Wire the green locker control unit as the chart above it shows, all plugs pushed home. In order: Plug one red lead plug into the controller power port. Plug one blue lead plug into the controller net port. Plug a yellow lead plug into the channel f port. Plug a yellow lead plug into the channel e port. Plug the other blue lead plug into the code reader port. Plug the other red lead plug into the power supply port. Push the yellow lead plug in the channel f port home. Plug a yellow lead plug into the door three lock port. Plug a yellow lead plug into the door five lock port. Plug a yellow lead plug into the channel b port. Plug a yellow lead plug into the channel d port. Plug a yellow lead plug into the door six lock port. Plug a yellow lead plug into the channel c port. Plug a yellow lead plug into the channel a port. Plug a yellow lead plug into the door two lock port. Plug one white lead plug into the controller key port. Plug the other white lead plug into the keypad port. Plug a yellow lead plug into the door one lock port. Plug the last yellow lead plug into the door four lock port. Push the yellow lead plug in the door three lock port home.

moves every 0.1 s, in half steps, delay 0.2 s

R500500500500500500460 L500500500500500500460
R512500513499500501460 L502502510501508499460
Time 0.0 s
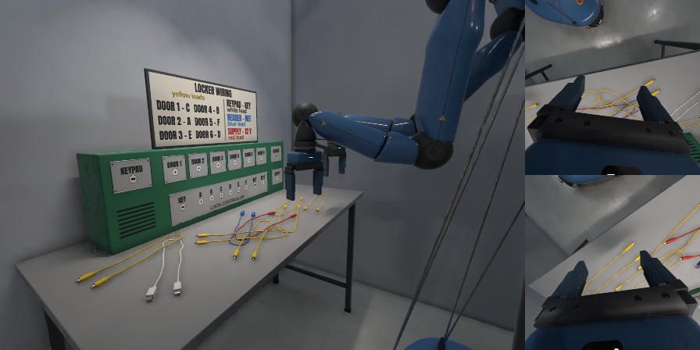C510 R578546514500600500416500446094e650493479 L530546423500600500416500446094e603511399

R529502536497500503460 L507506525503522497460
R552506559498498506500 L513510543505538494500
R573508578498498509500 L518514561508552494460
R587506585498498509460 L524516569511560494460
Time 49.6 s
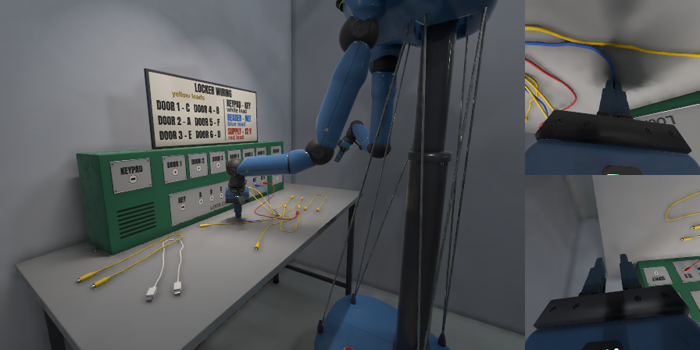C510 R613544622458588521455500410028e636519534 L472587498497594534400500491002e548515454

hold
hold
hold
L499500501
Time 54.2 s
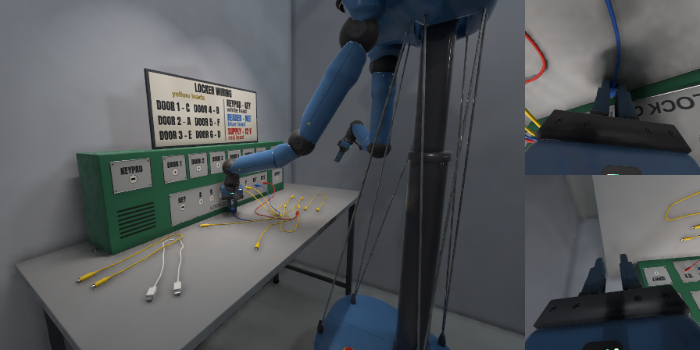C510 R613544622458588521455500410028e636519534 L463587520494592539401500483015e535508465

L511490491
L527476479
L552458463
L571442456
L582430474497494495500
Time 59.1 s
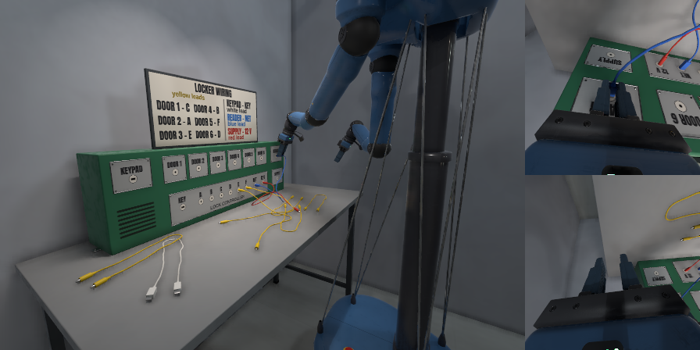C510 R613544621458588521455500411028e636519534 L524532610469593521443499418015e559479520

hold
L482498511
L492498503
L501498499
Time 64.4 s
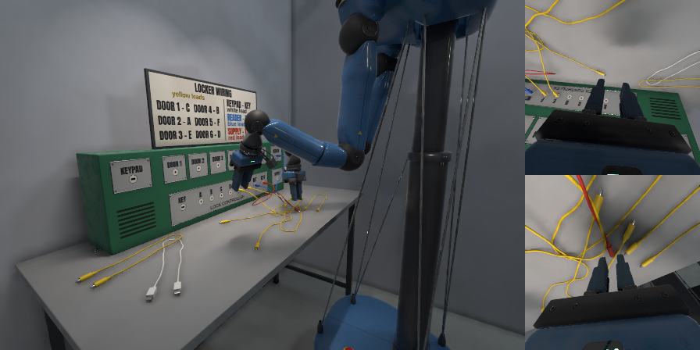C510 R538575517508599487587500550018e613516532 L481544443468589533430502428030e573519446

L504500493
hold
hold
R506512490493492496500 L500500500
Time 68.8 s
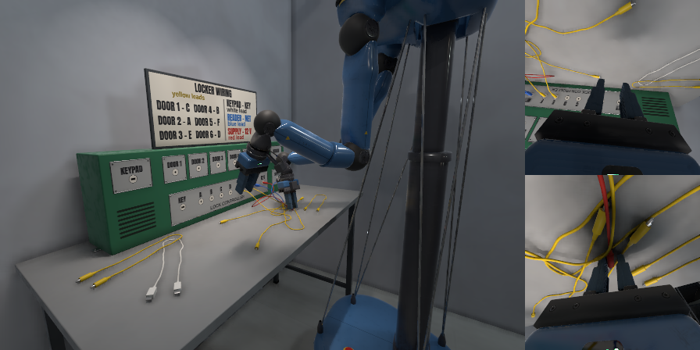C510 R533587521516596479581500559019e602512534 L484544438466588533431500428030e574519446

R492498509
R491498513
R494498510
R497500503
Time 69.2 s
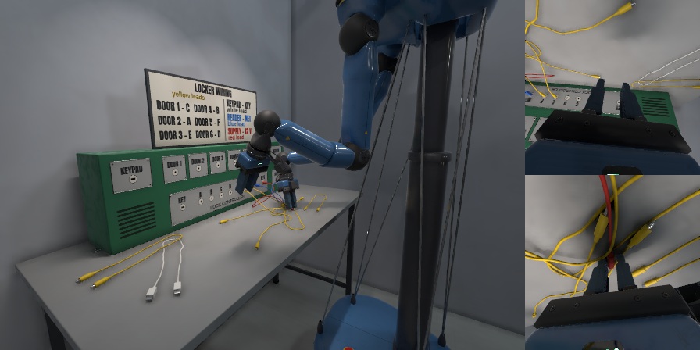C510 R532586522516596479581500559019e601512534 L484544438466588533431500428030e574519446

hold
hold
hold
R500500500500500500481
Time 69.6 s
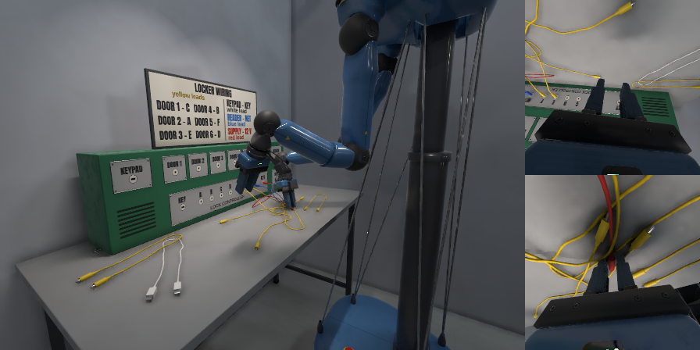C510 R532587523516596479581500559019e600512535 L484544439466588533431500428030e574519446

R500502500
hold
hold
hold
hold
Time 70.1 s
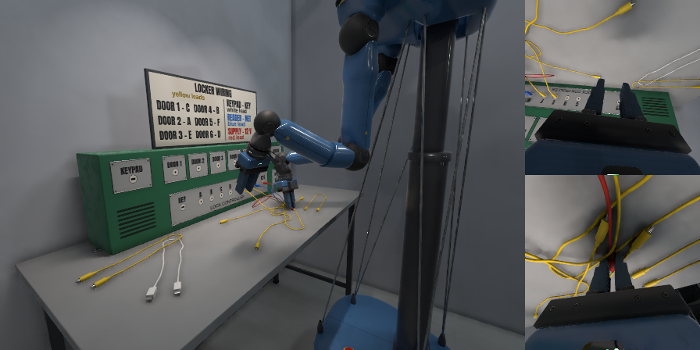C510 R532587523516596479581500559011e600512535 L484544439466588533431500428030e574519446

hold
hold
R498470509
R498434517
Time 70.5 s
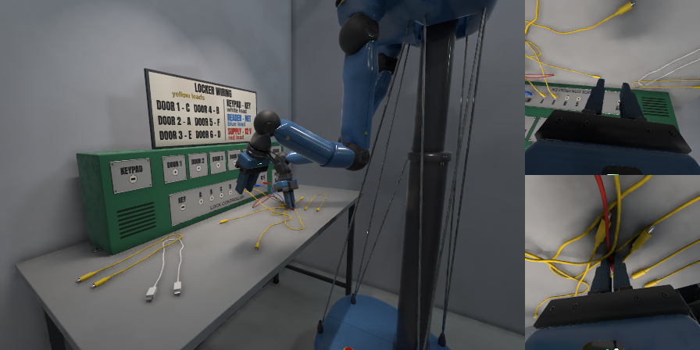C510 R532587523516596479581500559011e600512535 L484544438466588533431500428030e574519446

R506404524500506500500
R513390528500516500500
R513406522501538501500
R508434515503560500500
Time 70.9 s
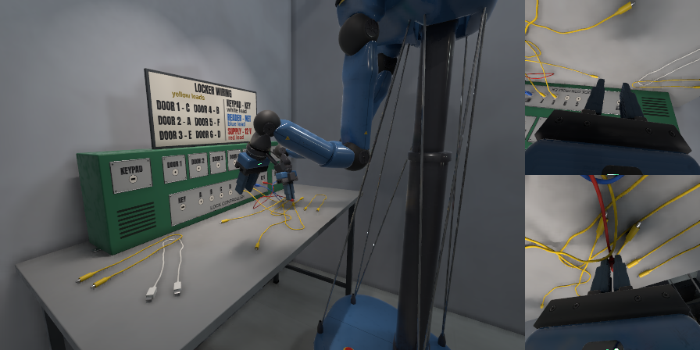C510 R532574526515597478582500557011e603513536 L484544438466588533431500428030e574519446

R505458515501570499500
R504470520499572499500
R505480534499572499500
R510488549500572500500
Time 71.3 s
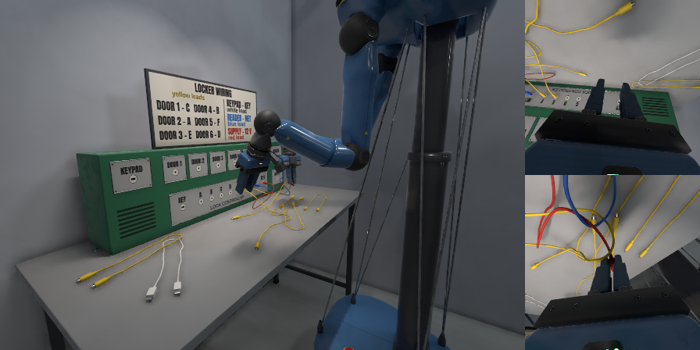C510 R534557531503597475599500514011e611515537 L484544438466588533431500428030e574519446

R517494566500572500500
R525500578500572500500
R534504586500572500500
R538508590500572500500
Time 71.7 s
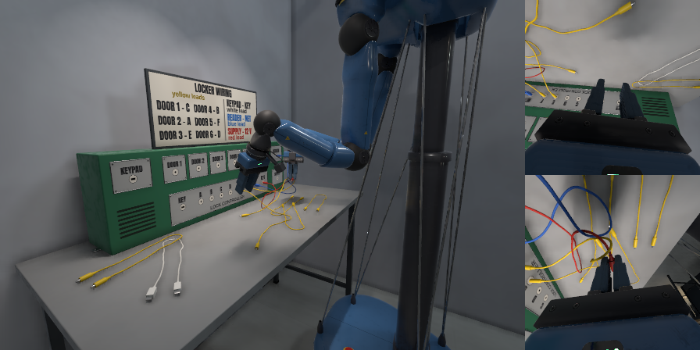C510 R536555543489597477591500459010e619517539 L484544438466588533431500428030e574519446

R545510588497572500500
R550508585494572500500
R551508575489570501500
R553508563483568501500
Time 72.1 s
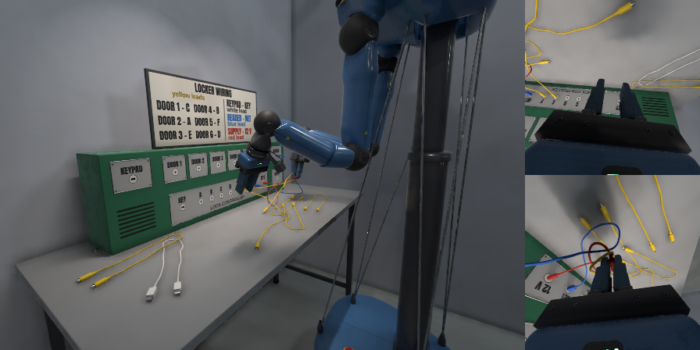C510 R544556561479596483561499421010e627518538 L484544439466588533431500428030e574519446

R553508552476566503500
R549504544470564503500
R545500534463560505500
R540498527461556508500
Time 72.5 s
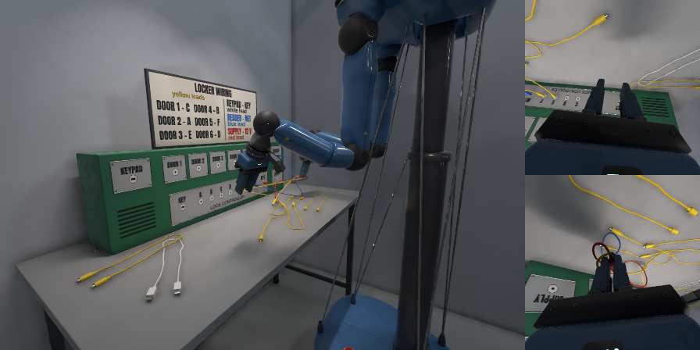C510 R554558575467593483513487402010e634519535 L483545438466588533431500428030e574519446

R527494530458554511500
R507492538457552515500
R474500560460546515500
R442510580468536512500
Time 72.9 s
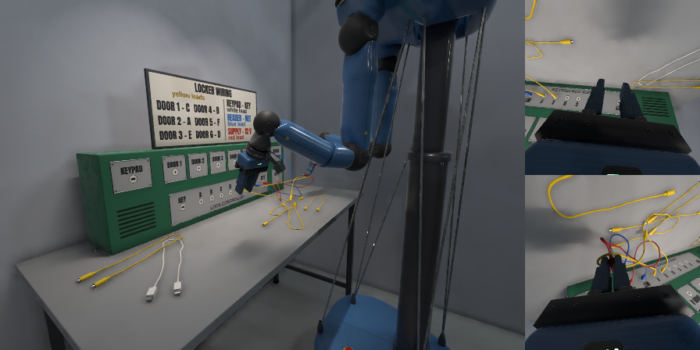C510 R561558582451583475472457414010e637519533 L484544439466588533431500428030e574519446

R414516585481520507500
R398522578495508503500
R398524567
R408522555
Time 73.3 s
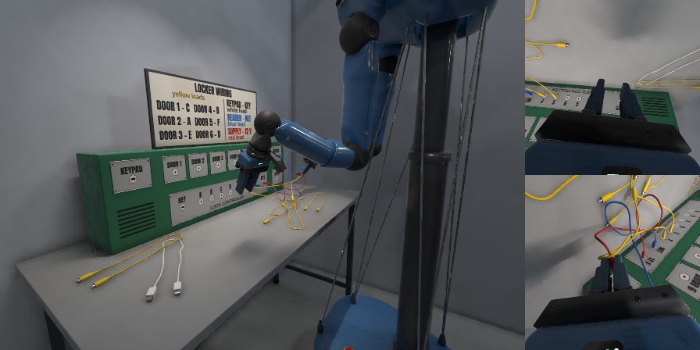C510 R550560597437572471456436437010e629518546 L484544438466588533431500428030e574519446

R431520538
R456518522
R478512510
R492504503
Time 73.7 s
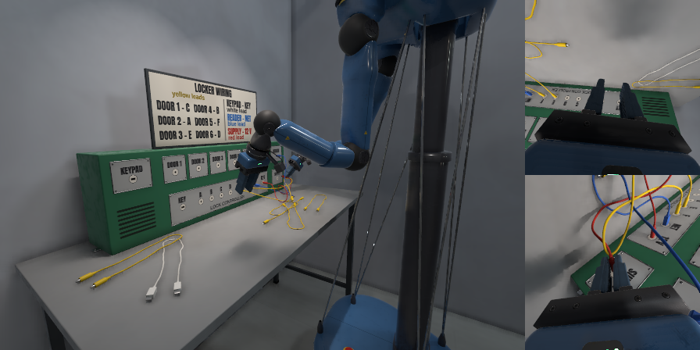C510 R530566610436571471456435438010e614511564 L484544439466588533431500428030e574519446

hold
hold
hold
hold
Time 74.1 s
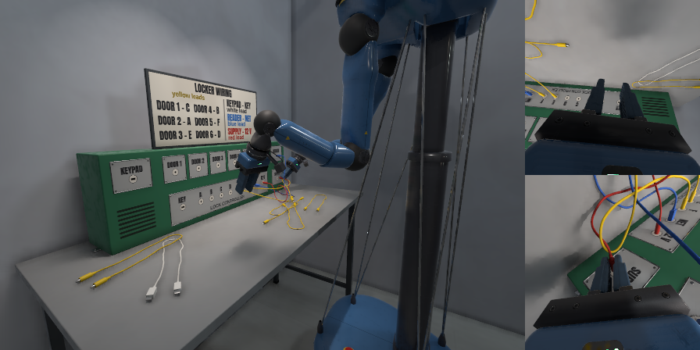C510 R528567611436572472456436437010e613510565 L484544439466588533431500428030e574519446

hold
hold
hold
hold
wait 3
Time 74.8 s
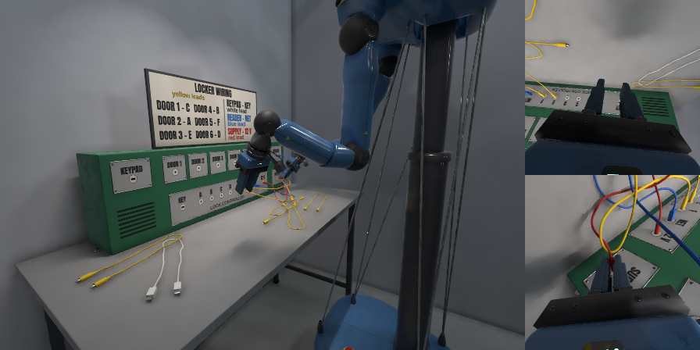C510 R528567611436572472456436437010e613510565 L484544439466588533431500428030e574519446

hold
hold
hold
hold
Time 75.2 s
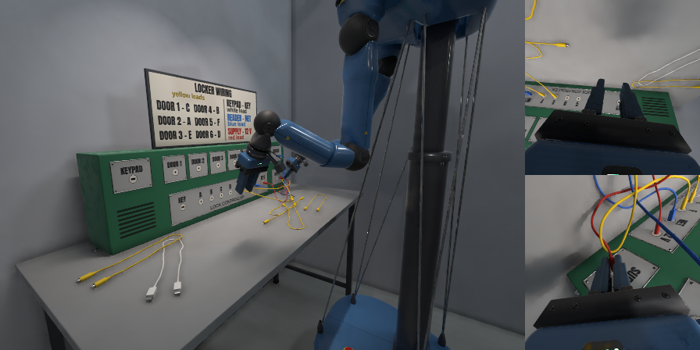C510 R528567611436572472456436437010e613510565 L484544439466588533431500428030e574519446

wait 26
R497502497
R496504496499498499500
R496502496
R497500500
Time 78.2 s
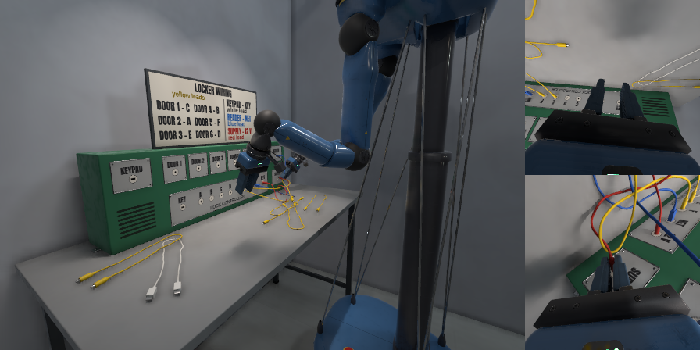C510 R527567610437572471456436437010e612510565 L484544438466588533431500428030e574519446

R497502503
R493500505
R493498505
R493498505
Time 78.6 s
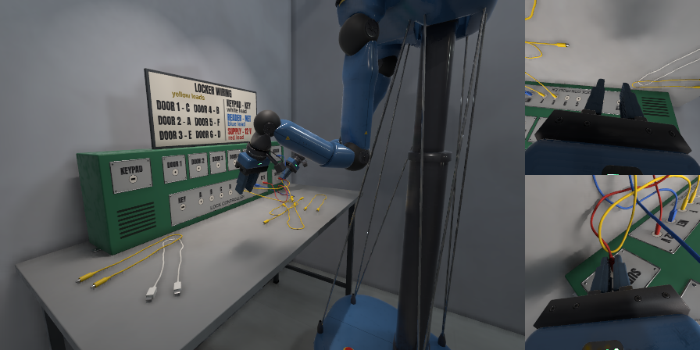C510 R526568611437572471456436437010e612510566 L484544439466588533431500428030e574519446

hold
R495496503
R493496505
R491496508
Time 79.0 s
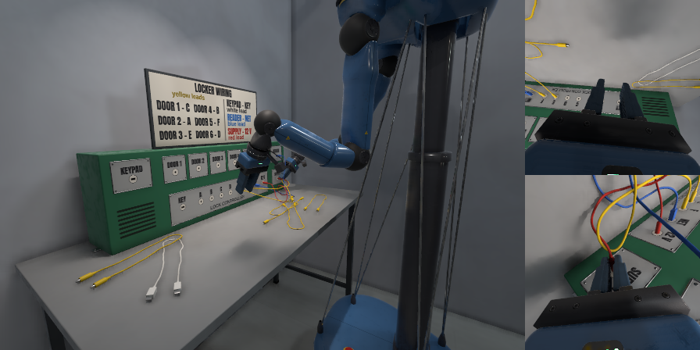C510 R526568611437572470456436437010e611509567 L484544438466588533431500428030e574519446

R485496511
R480496514
R476496518
R473494521
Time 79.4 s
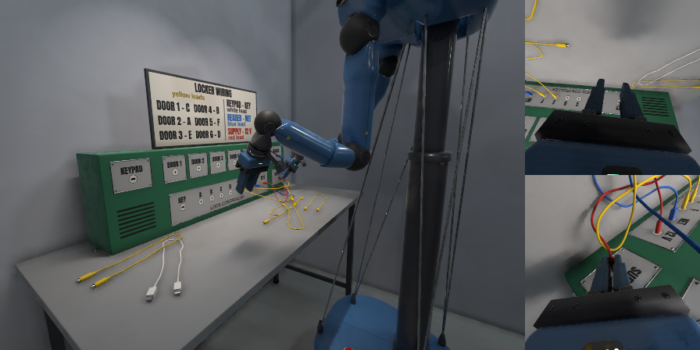C510 R525568611438572469456436437011e610508568 L484544438466588533431500428030e574519446

R473494521
R476494518
R489494509
R500494503
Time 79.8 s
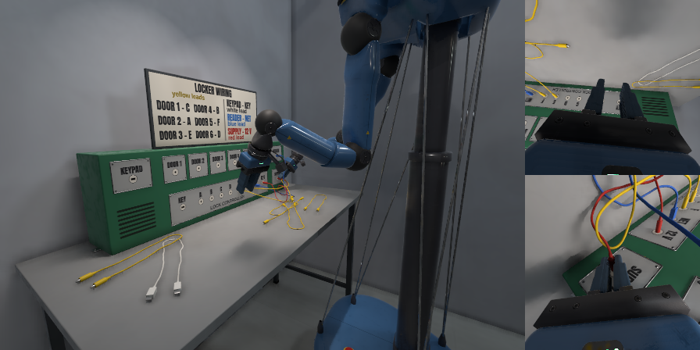C510 R524568612439573468456436438011e608506570 L484544438466588533431500428030e574519446

R500494500504504504500
hold
hold
R500492503
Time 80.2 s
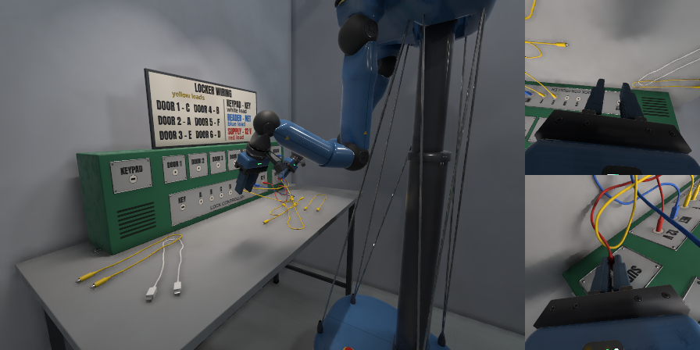C510 R524568612438573471455436437011e610508568 L483544439466588533431500428030e574519446

R502490504
R502490504
R500492506
R499492504
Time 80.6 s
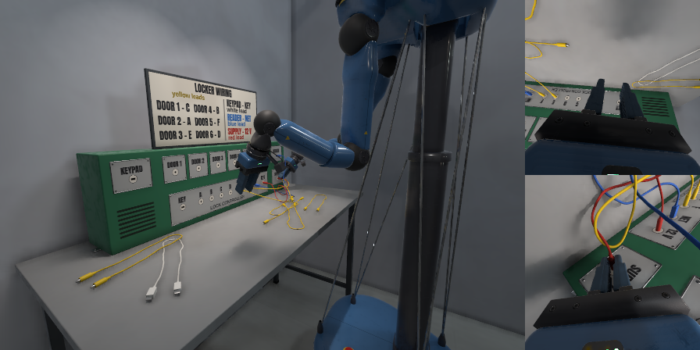C510 R525567612438573471455436437011e610508568 L484544439466588533431500428030e574519446

R495494506
R489496509
R484496512
R477496517
